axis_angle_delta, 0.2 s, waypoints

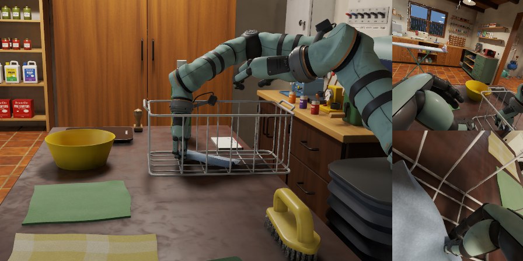R 540 -223 23, -10 -24 -97, 39 88 -26, 0, tips 13 30 106, 18 42 106, 3 42 106. L 445 72 259, 7 -85 -52, -100 -3 -8, 28, tips 13 -19 105, 18 -59 105, 3 -60 105. Camera 690 910 370, -16 -96 -24, -99 15 2

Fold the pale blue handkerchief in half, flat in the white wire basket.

right position: 0.0 -0.1 -0.2; thumb: 0.0 0.9 -0.2; index: -0.1 -0.6 -0.2; middle: 0.1 -0.4 -0.2
left position: 0.0 0.0 0.0; gripper: 2.8; thumb: 0.0 0.0 0.0; index: 0.0 0.0 0.0; middle: 0.0 0.0 0.0
